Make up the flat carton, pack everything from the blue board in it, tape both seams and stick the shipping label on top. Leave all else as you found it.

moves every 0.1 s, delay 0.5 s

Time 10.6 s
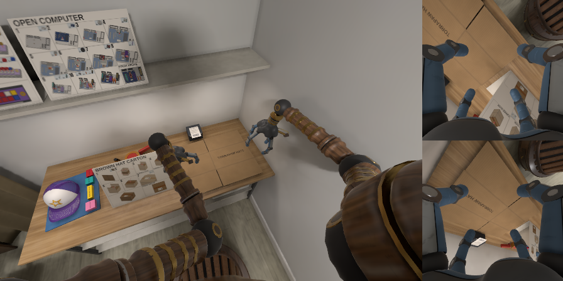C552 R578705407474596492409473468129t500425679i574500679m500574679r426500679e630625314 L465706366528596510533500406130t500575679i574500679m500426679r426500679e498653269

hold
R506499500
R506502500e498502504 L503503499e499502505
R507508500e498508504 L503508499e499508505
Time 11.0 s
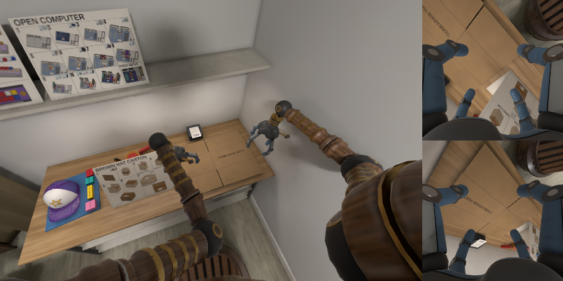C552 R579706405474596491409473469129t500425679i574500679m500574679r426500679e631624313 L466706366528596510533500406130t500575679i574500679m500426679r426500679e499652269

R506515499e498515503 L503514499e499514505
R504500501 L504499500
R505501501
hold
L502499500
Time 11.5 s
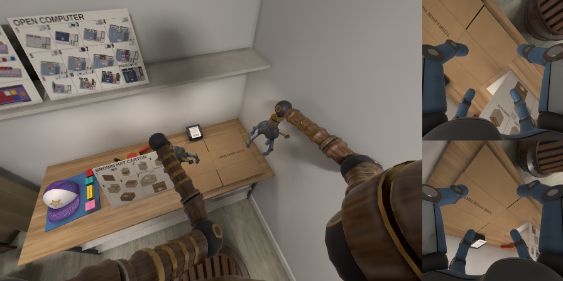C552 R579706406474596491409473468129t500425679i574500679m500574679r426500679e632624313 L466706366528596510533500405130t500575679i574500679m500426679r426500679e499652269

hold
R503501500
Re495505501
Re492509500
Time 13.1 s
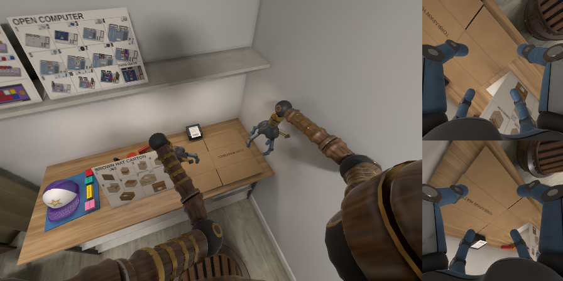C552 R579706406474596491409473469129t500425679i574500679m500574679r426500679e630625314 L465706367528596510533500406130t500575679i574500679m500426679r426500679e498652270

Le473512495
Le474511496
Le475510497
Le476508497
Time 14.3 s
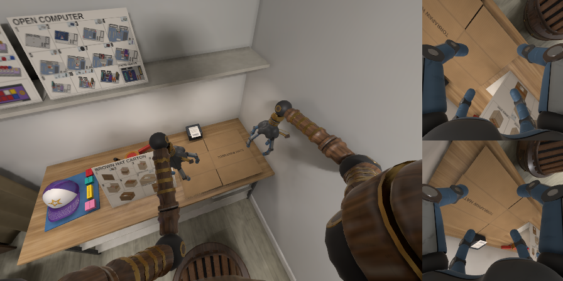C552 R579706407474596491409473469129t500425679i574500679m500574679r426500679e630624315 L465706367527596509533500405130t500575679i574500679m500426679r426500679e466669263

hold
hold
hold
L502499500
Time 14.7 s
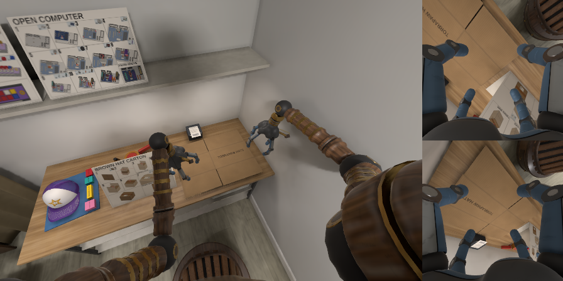C552 R579706407474596491409473469129t500425679i574500679m500574679r426500679e630624315 L465706367527596509533500406130t500575679i574500679m500426679r426500679e459671262

L503499501
L505498501500501499500
L507496502501502498500
L508495502501502498500e499499504
L510494503501502497500e498499505
L512493504501502496500e499498506
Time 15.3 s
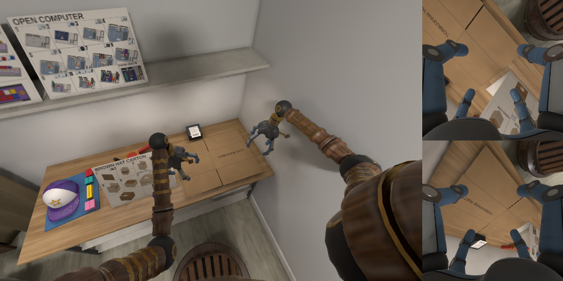C552 R579706407474596491409473469129t500425679i574500679m500574679r426500679e630624315 L465706367528596510533500405130t500575679i574500679m500426679r426500679e458671262

L514492504501503496500e500498507
L515491504501504496500e499498507
L516490504501504495500e499498507
L517488505502504494500e499497508
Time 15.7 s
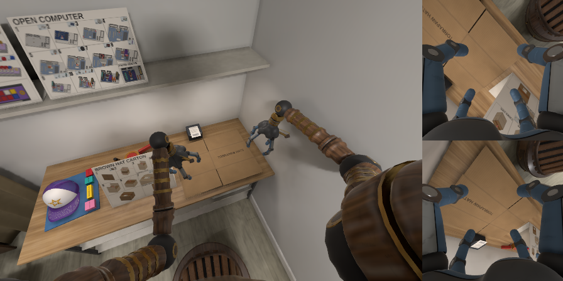C552 R579706407474596491409473469129t500425679i574500679m500574679r426500679e630624315 L468704368530595510530500405130t500575679i574500679m500426679r426500679e458671263

L518487505502505494500e498497509
L519486504502506494500e497497510
L519485504502506493500e497497510
L519484503502506493500e496497510
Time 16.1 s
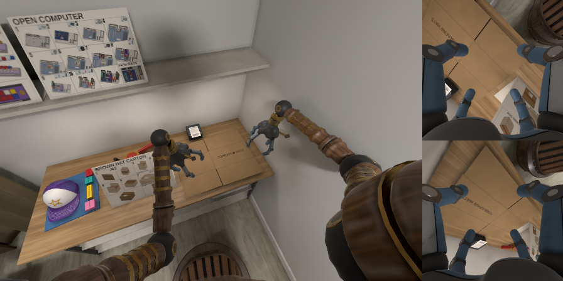C552 R579706407474596491409473469129t500425679i574500679m500574679r426500679e630624315 L473701369536593509526500403130t500575679i574500679m500426679r426500679e458670265

L520483503502507493500e495497511
L520482502501507493500e495496512
L519482502501507493500e494496512
L519481501502508493500e493496512
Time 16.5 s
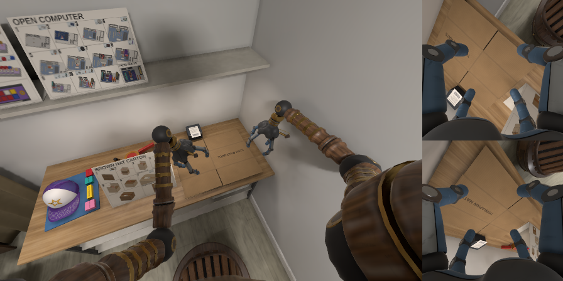C552 R579706406474596491409473469129t500425679i574500679m500574679r426500679e630625315 L481695372545589509519500402130t500575679i574500679m500426679r426500679e457669268

L518480500502508492500e493496512
L518478500502508492500e492495513
L518476501503509493500e491494515
L517474501504510494500e490493517
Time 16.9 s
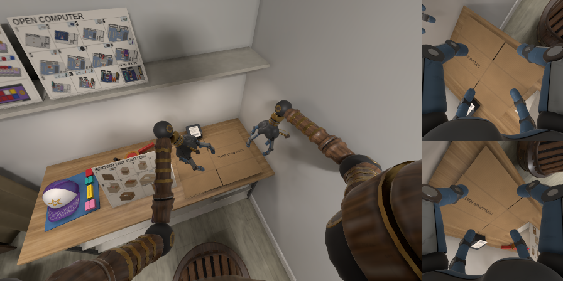C552 R579706406474596491409473469129t500425679i574500679m500574679r426500679e630625315 L490688373554584506509501400130t500575679i574500679m500426679r426500679e455668272

L517472502505510495500e490492518
L517468505506510496500e489490521
L517465507508510497500e488489523
L517463508510509498500e487487524
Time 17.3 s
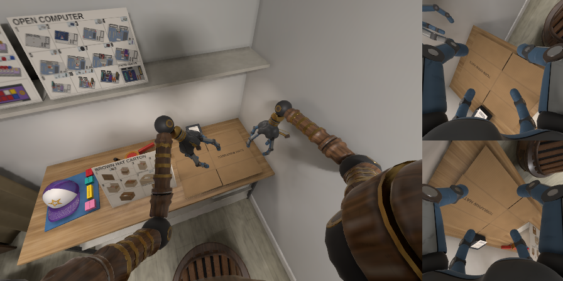C552 R579706406474596491409473469129t500425679i574500679m500574679r426500679e630625315 L498679373563577501497504400130t500575679i574500679m500426679r426500679e452666277

L517463508511509499500e486486524
L516464508512509500500e485484525
L514466507512509501500e484483525
L513469505512509502500e482482524
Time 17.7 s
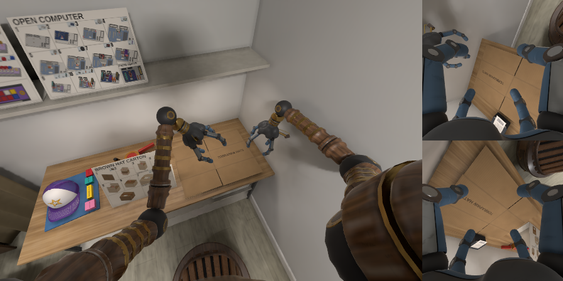C552 R579706406474596491409473469129t500425679i574500679m500574679r426500679e630625315 L505666374568573496482512402130t500575679i574500679m500426679r426500679e447663285

L511473503511509503500e480481523
L509477500511509504500e479481521
L507482498510509505500e478481519
L505488497509509505500e476481518
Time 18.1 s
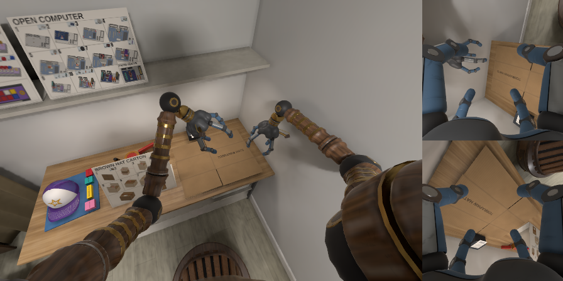C552 R579706406474596491409473469129t500425679i574500679m500574679r426500679e630624314 L512650377569573499469528409130t500575679i574500679m500426679r426500679e442657295

L503493495507509506500e474480516
L500497494506509506500e474480514
L498501493506509507500e473480512
L495505493505508507500e473481511
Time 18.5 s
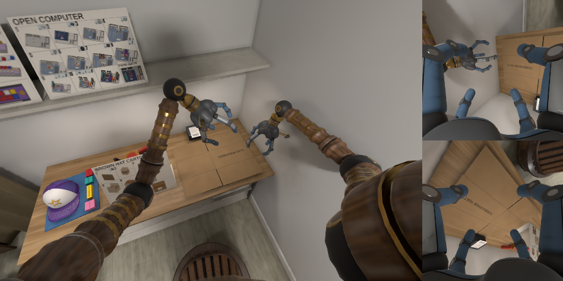C552 R579706406474596491409473469129t500425679i574500679m500574679r426500679e630625314 L517638379565576503455541421130t500575679i574500679m500426679r426500679e433649305

L493509494504507507500e473481509
L492512494504507507500e472481507
L491515495504507507500e473481505
L490517496503507506500e474482503
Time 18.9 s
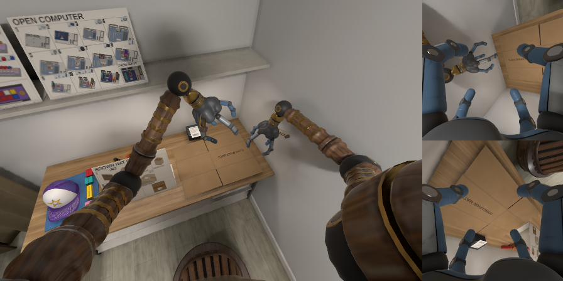C552 R579706406474596491409472469129t500425679i574500679m500574679r426500679e630625314 L517635377558581504440546434130t500575679i574500679m500426679r426500679e422641312

L490518497503506505500e474482502
L489519498504506504500e474483501
L489520499504506504500e476484499
L488520500503505504500e477485498
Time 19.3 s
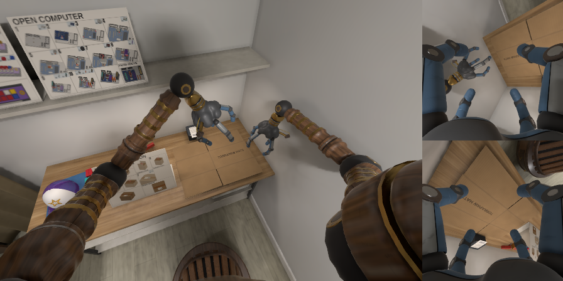C552 R579706406474596491409473469129t500425679i574500679m500574679r426500679e630624314 L513638374549587505429543445130t500575679i574500679m500426679r426500679e410632316

L487520499503505503500e478485498
L487520499503505502500e478485497
L487520499503504502500e481487496
L487519499503504502500e483488496
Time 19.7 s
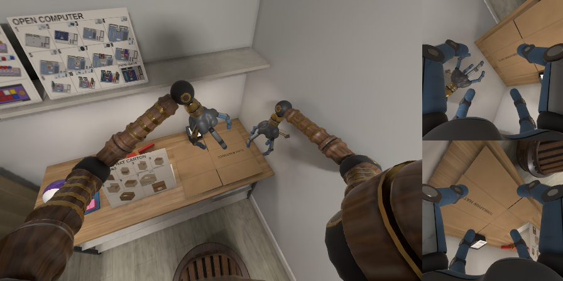C552 R579706406474596491409473469129t500425679i574500679m500574679r426500679e630624314 L508647373543590506420541455130t500575679i574500679m500426679r426500679e399625317

L487518498502503502500e484489496
L487517498501503502500e486490496
L488516498501503502500e487491496
L488514497501502502500e488492496
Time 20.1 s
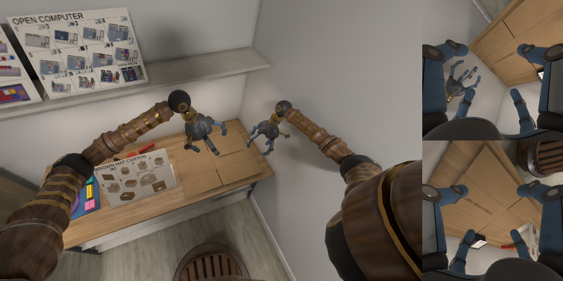C552 R579706406474596491409473469129t500425679i574500679m500574679r426500679e630624314 L502656373539592508415539464130t500575679i574500679m500426679r426500679e388618315

L490512497501502502500e490493496
L491511498501502501500e492494497
L493509498501501501500e493494498
L495506498500501501500e495496498
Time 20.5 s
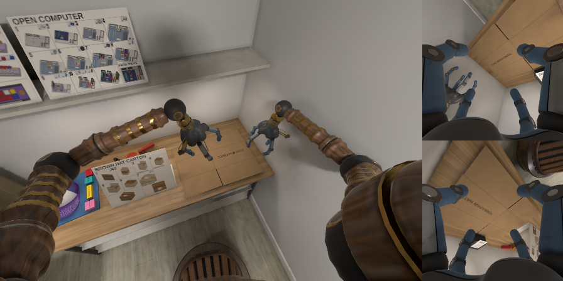C552 R579706406474596491409473469129t500425679i574500679m500574679r426500679e630625314 L495665372537592509413538470130t500575679i574500679m500426679r426500679e381614313

L497505498500501501500e497497499
L498503498e498498500
L500501499
hold
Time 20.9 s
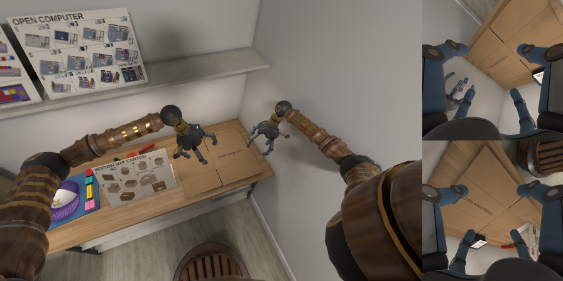C552 R579706406474596491409473469129t500425679i574500679m500574679r426500679e630625314 L490671371535593510411537473130t500575679i574500679m500426679r426500679e376610311

hold
hold
hold
hold
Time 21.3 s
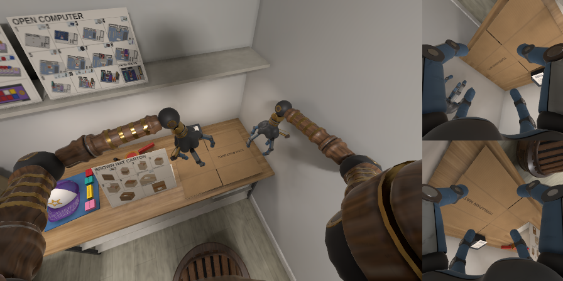C552 R579706406474596491409473469129t500425679i574500679m500574679r426500679e630624314 L487673371535593510410536474130t500575679i574500679m500426679r426500679e374609310

L504500500
L505500501
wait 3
B500503502
B498515508
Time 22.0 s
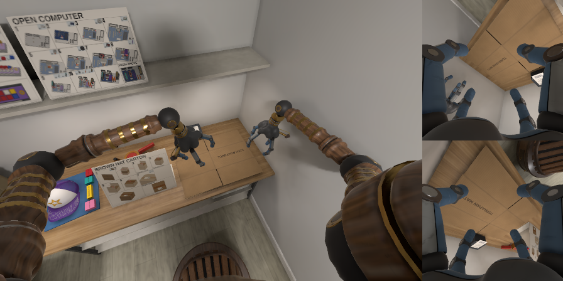C552 R579705406474596491409473469129t500425679i574500679m500574679r426500679e630624314 L487673371535593510410536474130t500575679i574500679m500426679r426500679e374609311

B496528515
B496535518
B497531516
B498518509
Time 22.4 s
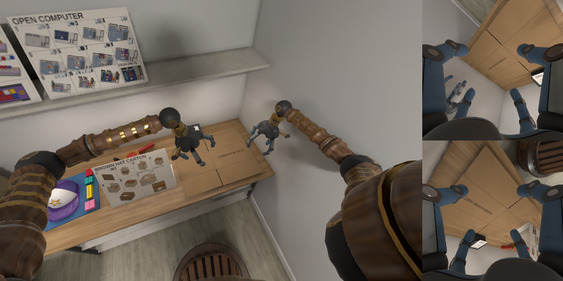C552 R579706406474596491409473469129t500425679i574500679m500574679r426500679e630624314 L488673371535593510410536474130t500575679i574500679m500426679r426500679e374609311

R505501499 L506500499
L515500501
hold
hold
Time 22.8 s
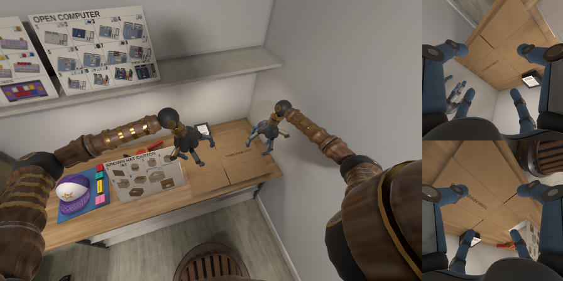C552 R576706405474596491409472469129t500425679i574500679m500574679r426500679e630624312 L485673370534594510410535474130t500575679i574500679m500426679r426500679e373609310

hold
hold
hold
hold
